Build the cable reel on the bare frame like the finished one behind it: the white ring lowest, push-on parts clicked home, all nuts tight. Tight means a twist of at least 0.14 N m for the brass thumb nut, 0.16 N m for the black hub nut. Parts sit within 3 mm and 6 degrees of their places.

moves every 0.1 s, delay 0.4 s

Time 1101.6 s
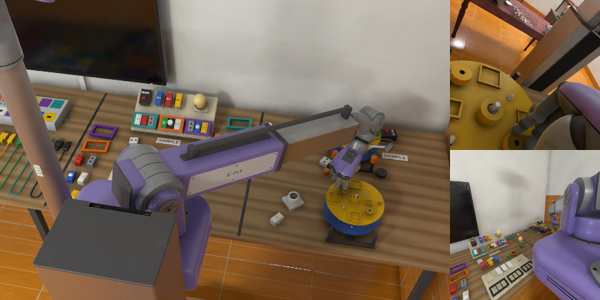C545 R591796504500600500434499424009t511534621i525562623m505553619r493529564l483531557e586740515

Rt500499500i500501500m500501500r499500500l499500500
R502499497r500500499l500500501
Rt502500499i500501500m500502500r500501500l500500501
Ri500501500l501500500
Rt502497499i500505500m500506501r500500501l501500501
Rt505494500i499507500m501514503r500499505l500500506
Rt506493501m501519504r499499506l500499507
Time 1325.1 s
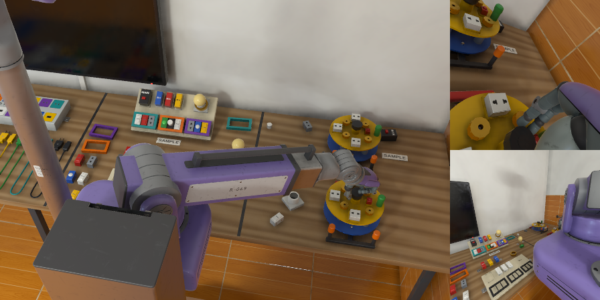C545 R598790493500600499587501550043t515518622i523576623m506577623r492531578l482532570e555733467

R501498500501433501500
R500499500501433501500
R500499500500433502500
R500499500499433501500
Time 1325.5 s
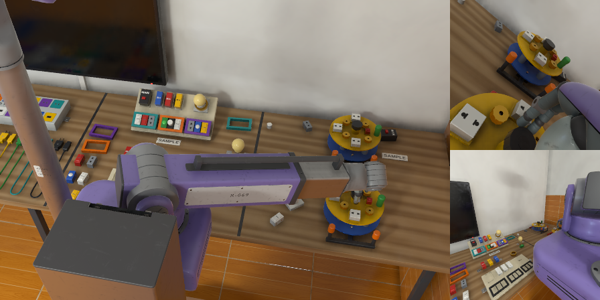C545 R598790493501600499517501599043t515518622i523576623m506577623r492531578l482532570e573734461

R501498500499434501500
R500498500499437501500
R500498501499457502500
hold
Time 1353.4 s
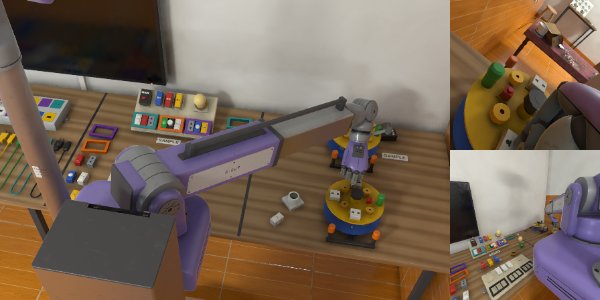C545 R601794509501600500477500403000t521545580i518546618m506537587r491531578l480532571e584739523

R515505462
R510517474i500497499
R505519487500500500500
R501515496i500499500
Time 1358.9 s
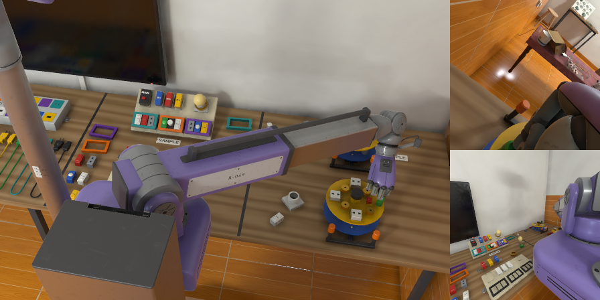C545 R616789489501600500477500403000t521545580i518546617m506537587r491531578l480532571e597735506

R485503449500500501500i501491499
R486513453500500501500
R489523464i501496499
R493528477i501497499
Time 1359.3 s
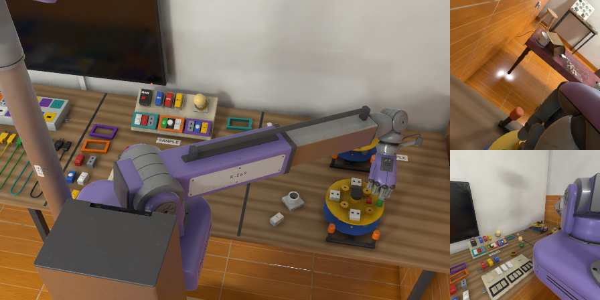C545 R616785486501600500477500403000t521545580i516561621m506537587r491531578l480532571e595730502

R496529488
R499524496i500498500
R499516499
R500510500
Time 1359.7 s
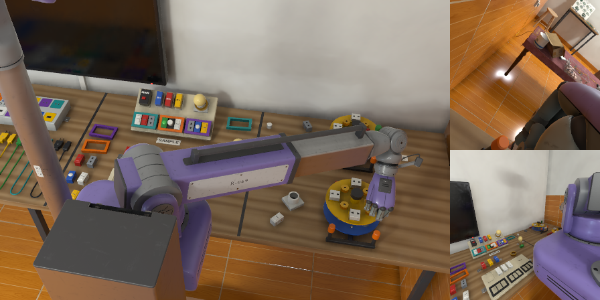C545 R610788467500600500477500403000t521545580i517552620m506537587r491531578l480532571e589733486

R499506500i500501500
R499506500
R499508501i500501500
R499510501
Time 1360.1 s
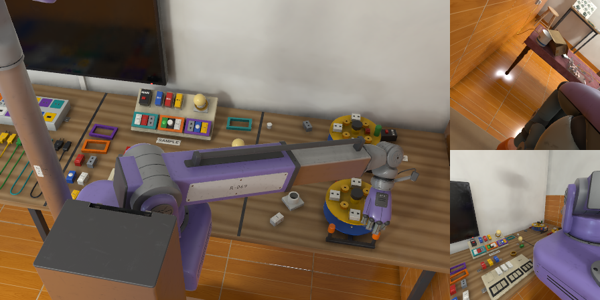C545 R609798464500600500477500403000t521545580i518549619m506537587r491531578l480532571e589741484

R500512502
R500513502i500501501
Ri499503501
Ri499503501
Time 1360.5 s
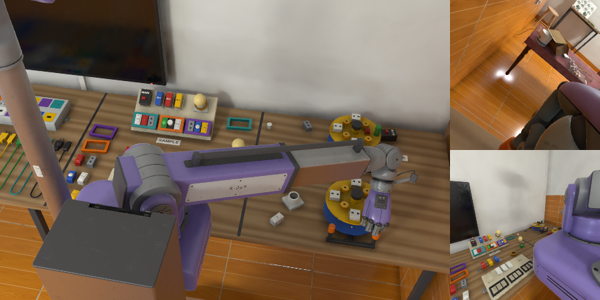C545 R609799464501600500476500403000t521545580i518548619m506537587r491531578l480532571e589743484

hold
Ri499505502
R501511504
R500500503
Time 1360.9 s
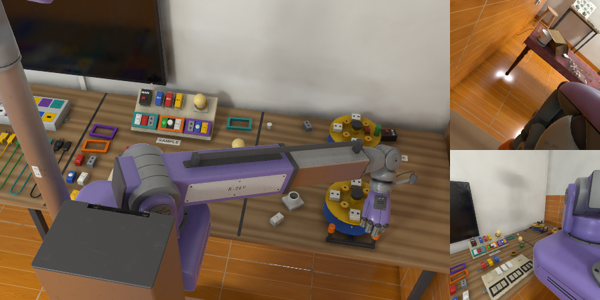C545 R609799463501600499476499403000t521545580i519546618m506537587r491531578l480532571e589743483

R497485502500500500500i499506502
R489475508i499507502
R480472518500500500500i500502501
R472482527i500499500
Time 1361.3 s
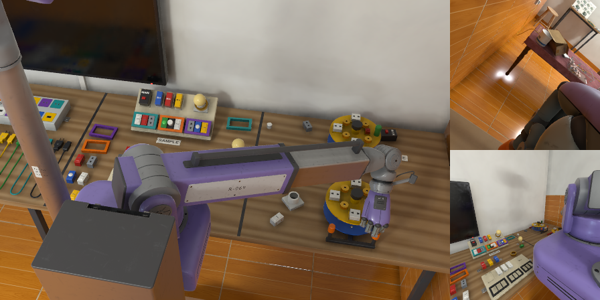C545 R609799463501600499476500403000t521545580i518546618m506537587r491531578l480532571e589743483

R469492531500499501500i500497499
R473501527
R480506520501500501500
R489509510
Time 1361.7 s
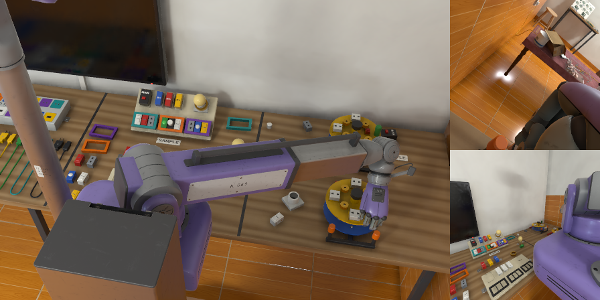C545 R605792467501600499476500403000t521545580i517553620m506537587r491531578l480532571e585737486

R495508504501500501500
R499507501
R500506500
R500506500
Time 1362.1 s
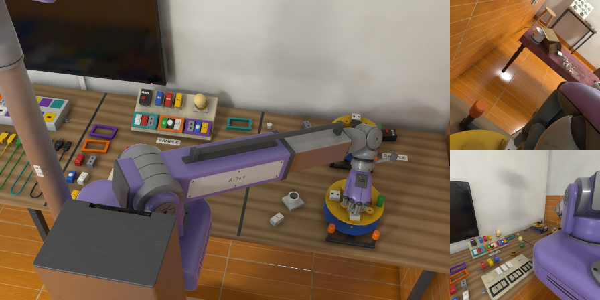C545 R596791477501600499477500403000t521545580i518550619m506537587r491531578l480532571e576736494

R500508500
R500510501
R500512501
R501513502
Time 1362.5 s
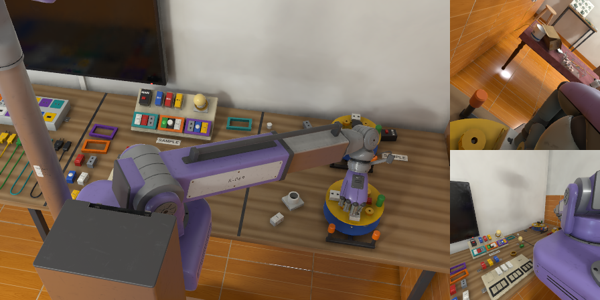C545 R594794478500600500477500403000t521545580i518550619m506537587r491531578l480532571e575738495

hold
hold
R498496500
R493484497500500500500
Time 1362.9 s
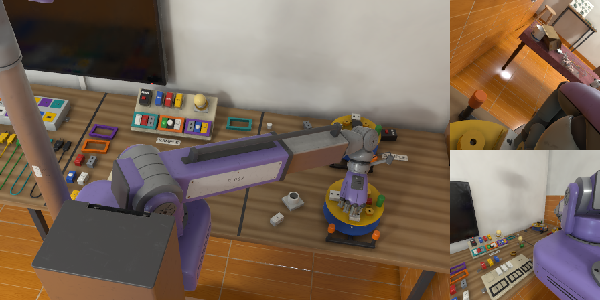C545 R594794477501600499477500403000t521545580i518548619m506537587r491531578l480532571e575738495

R479481491500500500500i500503501
R466486485
R459501483i500501500
R462512484500500501500i500499500
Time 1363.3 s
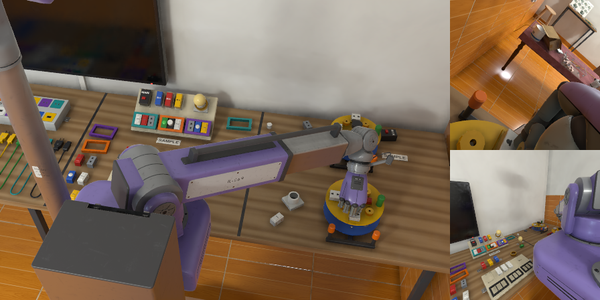C545 R594794477501600500477500403000t521545580i518548619m506537587r491531578l480532571e575738495

R474520490
R487521495
R496517499
R499511500
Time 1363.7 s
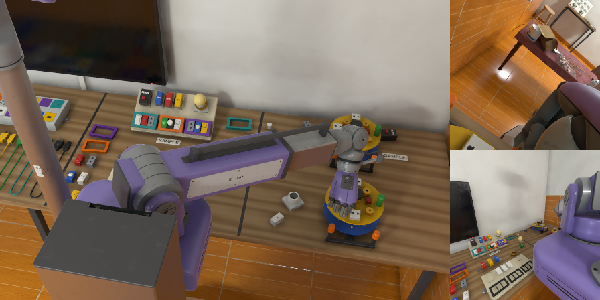C545 R585789474501600500477500403000t521545580i518550619m506537587r491531578l480532571e564734490

R499507500
R500506500
R500507500
R500509500
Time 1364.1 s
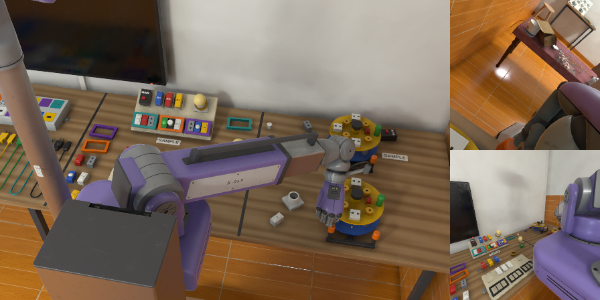C545 R577796471500600500477500403000t521545580i518550619m506537587r491531578l480532571e558740488

R500511501i499502501
R500513502i499503501
Ri499505502
hold
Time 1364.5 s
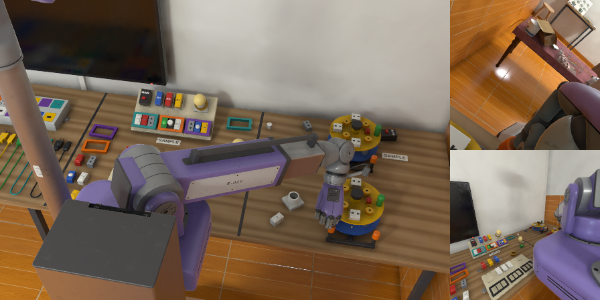C545 R576799470500600500477500403000t521545580i518548619m506537587r491531578l480532571e558741488

Ri499507502
Ri498508503
hold
R501503502i498509503
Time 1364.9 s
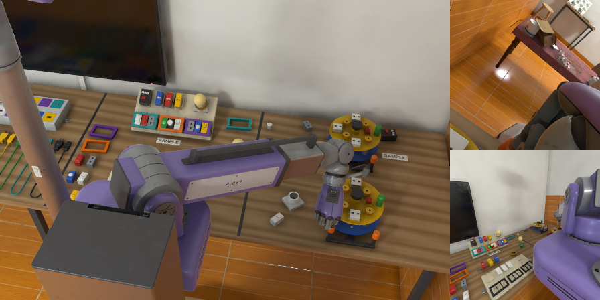C545 R576799470501600499477499403000t521544580i518546618m506537587r491531578l480532571e558742487

R500486501500500500500i498510503
R499466499
R498448498i500502501
R500440497i501496499
R502436496i501495499
R506438490
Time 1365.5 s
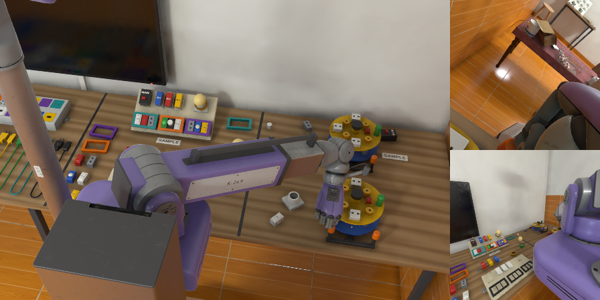C545 R576796470501600499477499403000t521545580i517554620m506537587r491531578l480532571e557741487

R512450480
R516468473
R516487473
R511499480
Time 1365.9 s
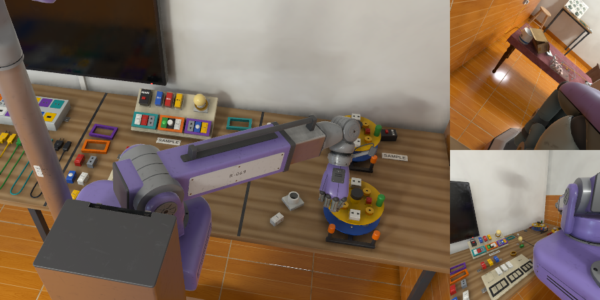C545 R576777469501600499477499403000t521545580i518551620m506537587r491531578l480532571e556723486

hold
hold
R500500500
hold
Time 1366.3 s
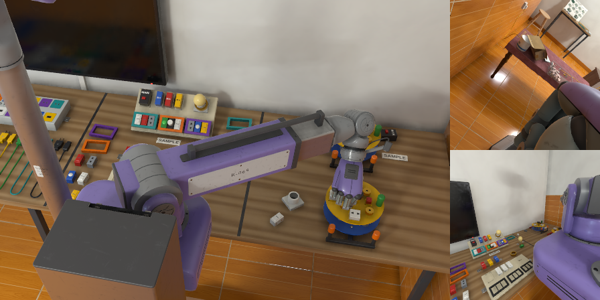C545 R582763460501600500477500403000t521545580i518550619m506537587r491531578l480532571e560712479

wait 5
Rt500500502i500502501m500500501
Rt499498513i499515503m500504507r500501506l500500501
Rt496480535i500535504m498525529r498510525l498505514
Rt494458539i502542501m498548535r497534541l494524531
Rt495448527i504538496m499555526r496561535l491552530
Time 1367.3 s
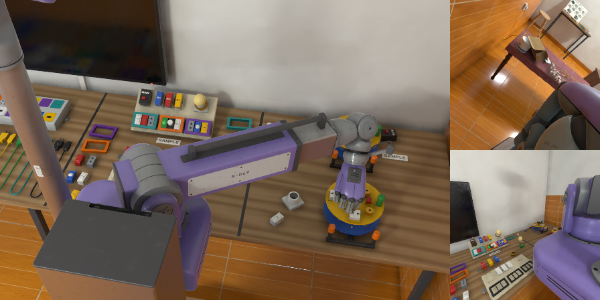C545 R583764458501600499477499403000t521545580i518550619m506537587r491531578l480532571e562712477

Rt498465509m500541509r498562517l493559515
Rt499481500m500526500r499542501l497546498
Rl501520495
Rr500506498l501509495
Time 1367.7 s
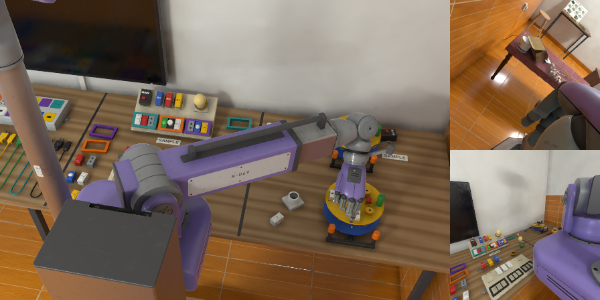C545 R583764458501600499477499403026t518529613i518581623m504559614r489541603l478538587e562712477

R504500500m500502500l500504498
R512500498
R523500496
R531500494
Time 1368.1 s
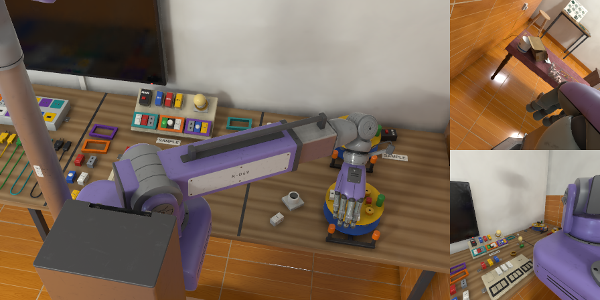C545 R583764458501600499477499403093t515491622i521603619m504604623r487604620l472598600e562712477

R536500494
R537500494
R535499494
R529499495
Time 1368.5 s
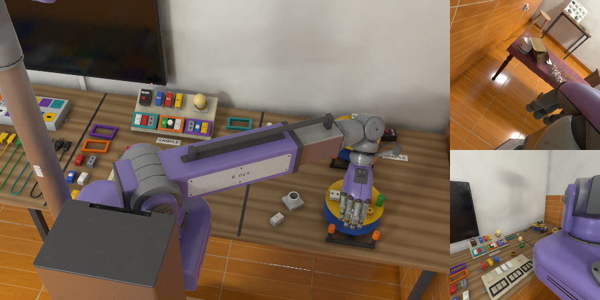C545 R587764457501600499477499403093t515490622i521603619m504605623r487605620l472601599e566712477

R520499496
hold
R502499499
hold
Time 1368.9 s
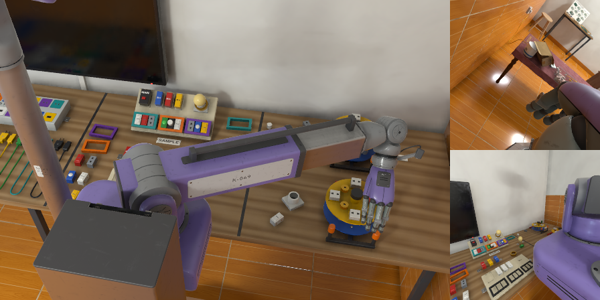C545 R602764454500600499477499403093t515490622i521603619m504605623r487605619l472601599e579713475

hold
Rt505503501i501503499
Rt533523502i502512495m500508498r500503499
Rt556552490i504525485m500521493r499512495l498504497
Rt553578470i504531477m500533484r497522487l495508495
Rt518587454i503522482m501530483r496529479l491513489
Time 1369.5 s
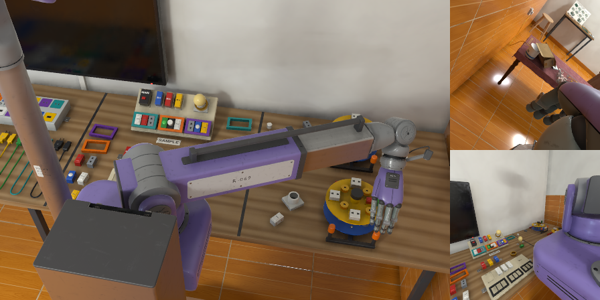C545 R606764453501600499477499403093t515490622i521603619m504605623r487605619l472601599e584712474

Rt486567461m501519486l491513487
Ri501503497m500510491r498512488
Rt488510496i500497503m500503496
Rt495495505i494478517m499483512r500496504l499500500
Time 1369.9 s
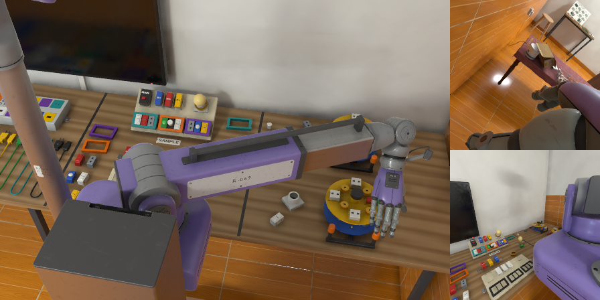C545 R606764453501600499477499403083t560522620i524622610m504619619r487613617l471604597e584712474

Rt493480511i491448527m499438521r501464521l501484512
Rt483467510i493426520m501409502r505414511l509446518
Rt472458501i498435506m502416477r508405481l516424498
Rt471462493i501462498r507431460l517434476
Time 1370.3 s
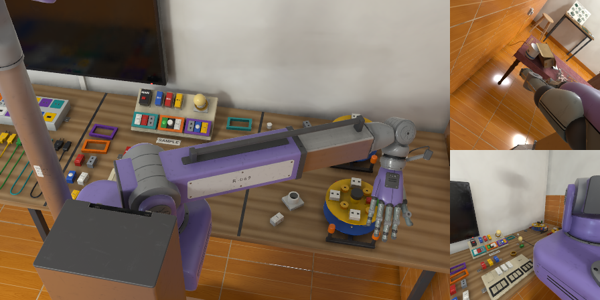C545 R606764453501600499477499403025t560601576i526637596m504645601r483639596l461618584e584712474

Rt480475494l516466470
Rt491491495i500495499m501494492l507492485
Rt497497499m501496492r500499497l502498495
R499500506500499500500t498498499r500500499l501499497
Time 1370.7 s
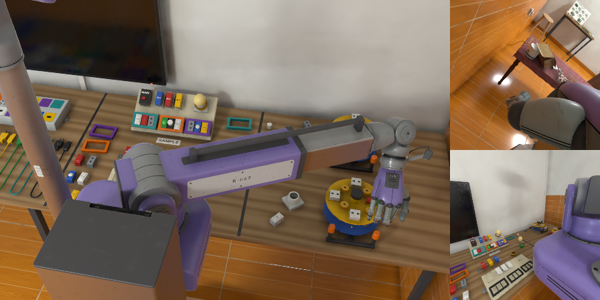C545 R606764453501600499477499403000t542571587i517565623m505557611r487559612l465567602e584713475

R498500517500498500500
R496500531500496500500t499499498
R495499543500495500500t499500499l501499498
R493499554500494500500t499500499
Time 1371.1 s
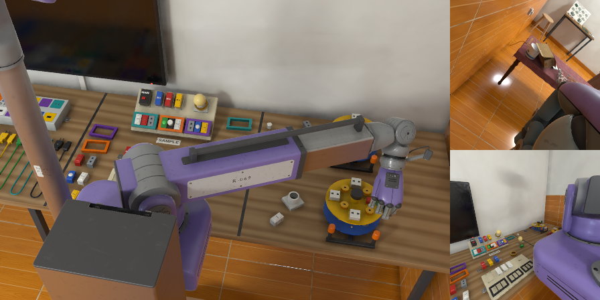C545 R606764453501600499477499403000t523547582i518552620m506538591r491531579l479534575e584712475

R493499562501494501500
R492500566501493501500
R493502566501493501500
R493507560501493500500
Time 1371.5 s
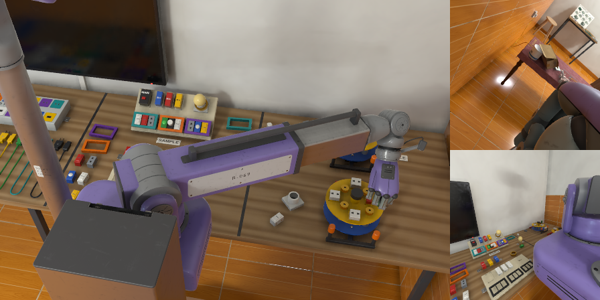C545 R605764461501600499480499402000t522545581i518550619m506537587r491531578l480532572e583713483

R494515553501494500500
R495523543501495500500
R496530532501497500500
R497532522501498500500
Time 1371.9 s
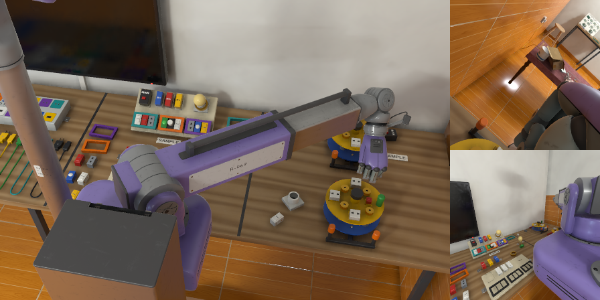C545 R603764485500600499489499401000t521545580i518550619m506537587r491531578l481532571e580713504

R498533513
R499531507500499500500
R499529503
R499527501
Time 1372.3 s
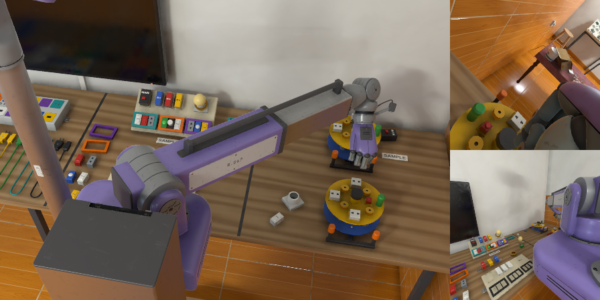C545 R602772505500600499496499400000t521545580i518550619m506537587r491531578l481532571e578720519

R499525500
R500520499
R500514499
R500509499
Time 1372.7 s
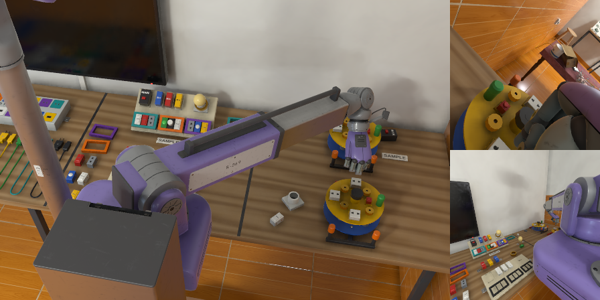C545 R602785510500600499498499400000t521545580i518550619m506537587r491531578l481532571e578731523

R499507500
R499508500
R500510500
R500512501
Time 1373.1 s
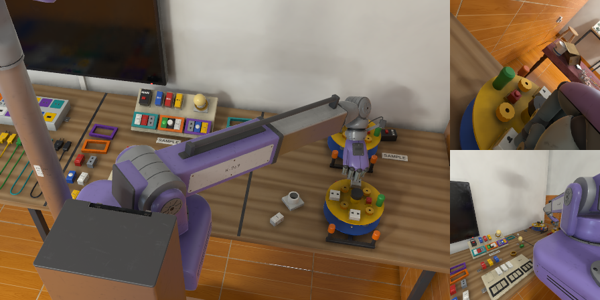C545 R601793510500600499498499400000t521545580i518550619m506537587r491531578l481532571e578738523

R500515501i499503501
R500516502i499504501
hold
Ri499506502
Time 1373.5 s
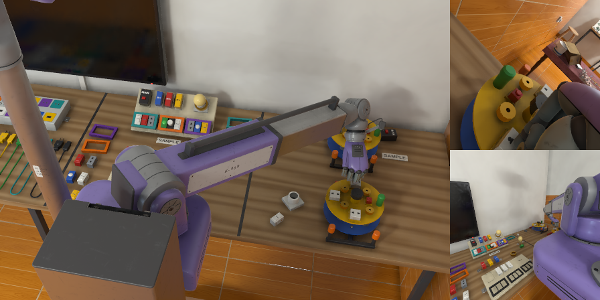C545 R601794509501600499498499400000t521544580i518548619m506537587r491531578l481532571e578739523

Ri498507502
Ri498508503
R500512503
R500497502i498509503
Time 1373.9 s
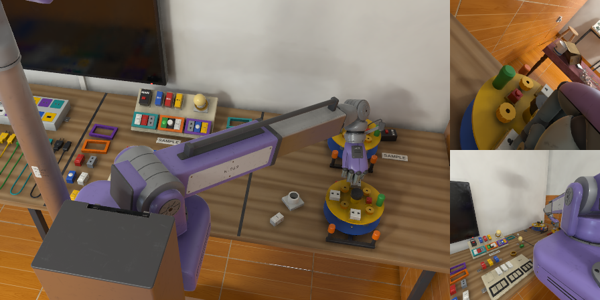C545 R601794509502600499497499400000t521544580i518546618m506537587r491531578l481532571e578740523

R500478500500500500500i498509503
R500458497i498508502
R500445495i500499500
R502441487500501500500i501496499
R506443476500502500500
R510453460500504500500i501497499
